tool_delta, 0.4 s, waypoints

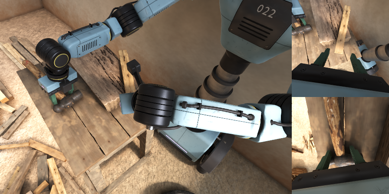R -267 552 381, -15 99 -4, 60 13 79, 58. L 13 419 299, -13 78 61, 98 0 21, 66. Camera 1314, 8 80 59, 100 -10 0

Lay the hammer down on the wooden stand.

R506502426512504500500 L500500500
